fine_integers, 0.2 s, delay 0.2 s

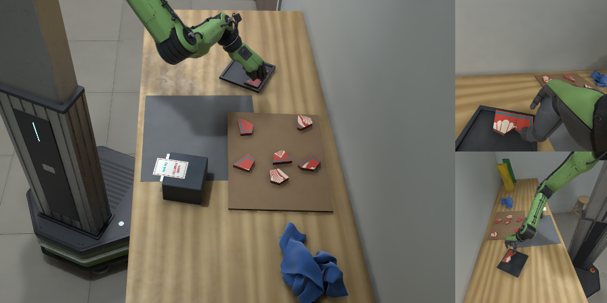R 312 -549 56, 27 -12 -95, -32 -95 3, 26, tips 15 18 124, 15 76 125, 6 43 73, -10 40 66. Base. Camera -973 -904 1231, 61 20 -77, 38 -92 6
31240,-54938,5583,29969,-4797,4473,2623,1513,1809,12428,1468,7556,12489,621,4308,7335,-1008,4010,6569,0,0,0

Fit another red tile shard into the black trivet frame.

29331,-55663,7194,29555,-4606,3990,2905,1512,1590,12428,1468,7755,12489,621,4315,7374,-1008,4008,6554,2,-1,1
